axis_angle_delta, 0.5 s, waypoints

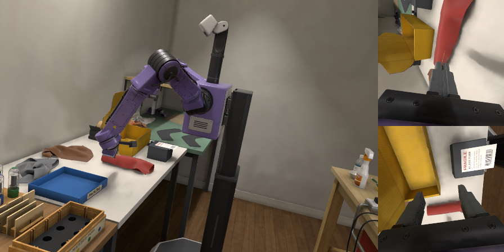R 373 -5 249, 0 0 -100, -100 -4 0, 65. L 370 334 116, 22 -82 -52, -3 53 -85, 2. Base. Camera -161 1491 554, 19 -96 -22, -96 -23 17

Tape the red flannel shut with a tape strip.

right position: -0.3 8.7 -5.9; rotation: 0.20 -0.24 -0.95 2.1
left position: 0.0 0.0 0.0; rotation: -0.99 0.01 -0.12 0.1; gripper: 0.3
base: 0.0 0.0 0.1
